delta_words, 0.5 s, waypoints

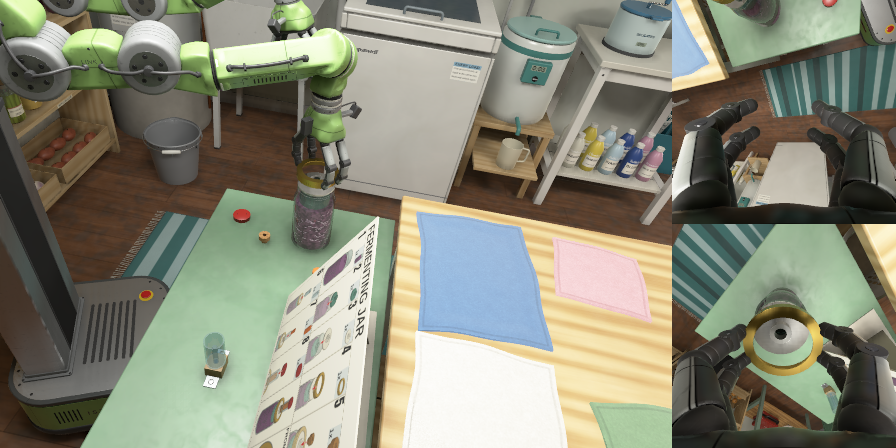R 27 590 832, -1 100 0, 63 0 -78, 77, tips 19 -47 147, 18 45 147, -18 45 146, -18 -47 146. L -31 473 1064, 24 97 -6, -89 24 40, 60, tips 18 38 147, 18 -37 146, -18 -37 146, -18 37 146. Base. Camera 802, 7 66 74, 99 -11 0

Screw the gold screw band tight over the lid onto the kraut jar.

R right 1 down 3 away 4 tipaway 0 close 15t500517499i500475497m500475497r500527497 L near 1 tipaway 0 open 1i500500500m500500500r500500500 B500500500
